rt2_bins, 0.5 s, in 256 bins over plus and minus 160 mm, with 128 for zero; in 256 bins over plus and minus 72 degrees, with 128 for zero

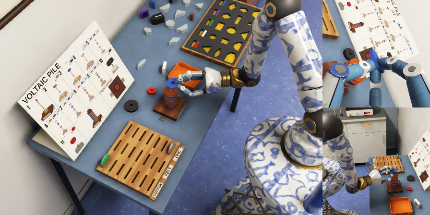R 521 111 149, 67 73 -11, 67 -55 49, 2, tips 0 -9 145, 10 5 146, -7 2 144. Base. Camera -32 725 1171, 42 -40 -82, -69 -72 0

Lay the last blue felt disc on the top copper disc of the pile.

0 134 128 125 130 127 129 255 128 128 128 128 128 128 128 128 128 128 128 128
